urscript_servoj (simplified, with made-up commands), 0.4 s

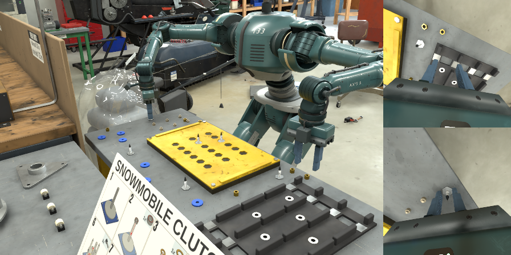R joints 95 51 -114 102 89 -70 73, 453 -258 22, 0 0 -100, -39 -92 0, 25. L joints 121 95 -123 103 87 -88 19, 348 513 94, 1 -1 -100, -18 98 -1, 44. Torso joints 312. Base. Camera 1050 1072 585, -47 -78 -40, -84 54 -5
right: servoj([1.6525, 0.8984, -1.9895, 1.7739, 1.5541, -1.2143, 1.2674])
right: rq_move(197)
left: servoj([2.1117, 1.6583, -2.1510, 1.7922, 1.5239, -1.5319, 0.3332])
left: rq_move(153)
set_torso([0.312])
set_base([0.000, 0.000, 0.0000])

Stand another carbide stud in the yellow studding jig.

right: servoj([1.6571, 0.8940, -2.0047, 1.7716, 1.5542, -1.2021, 1.2691])
